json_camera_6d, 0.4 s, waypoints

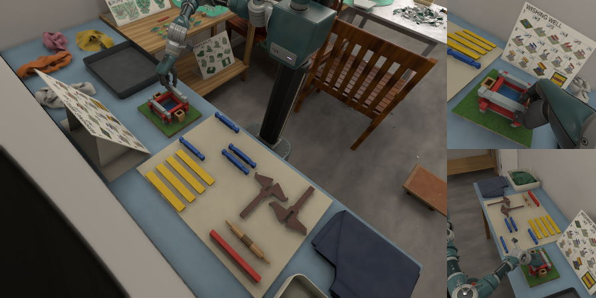R -239 -284 1063, 9 70 71, -70 55 -45, 5, tips 15 32 124, 16 60 126, 7 44 71, -10 40 64, -21 39 58. Base. Camera 835, 6 -57 -82
{"arm": {"position": [-0.239, -0.284, 1.063], "rotation": [0.703, 0.459, -0.544, -0.705, 0.551, -0.446], "gripper": 0.005, "thumb": [0.015, 0.032, 0.124], "index": [0.016, 0.060, 0.126], "middle": [0.007, 0.044, 0.071], "ring": [-0.010, 0.040, 0.064], "little": [-0.021, 0.039, 0.058]}, "base": [0.000, 0.000, 0.000]}

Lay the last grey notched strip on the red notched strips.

{"arm": {"position": [-0.239, -0.280, 1.065], "rotation": [0.701, 0.457, -0.547, -0.706, 0.557, -0.438], "gripper": 0.002, "thumb": [0.015, 0.033, 0.124], "index": [0.016, 0.058, 0.125], "middle": [0.007, 0.044, 0.071], "ring": [-0.010, 0.040, 0.064], "little": [-0.021, 0.039, 0.058]}, "base": [0.000, 0.000, 0.000]}
